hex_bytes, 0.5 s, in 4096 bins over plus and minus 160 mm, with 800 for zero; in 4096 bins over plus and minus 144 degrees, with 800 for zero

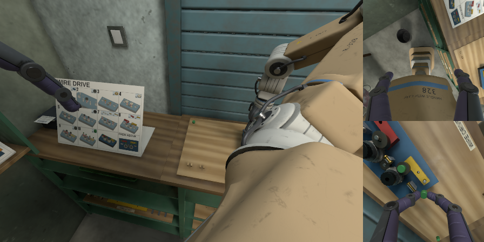R 287 445 439, 0 100 1, -81 0 -58, 11, tips 0 -13 146, 0 14 146. L -189 105 102, 0 100 0, 58 0 81, 126, tips 0 75 146, 0 -74 147. Base. Head -54 40. Camera 543, 0 65 76, 100 0 0

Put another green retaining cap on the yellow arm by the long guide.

8DF81B87D7FE8007FDFFF800800800800800800807806803800800800000800800800800800800800800800800800
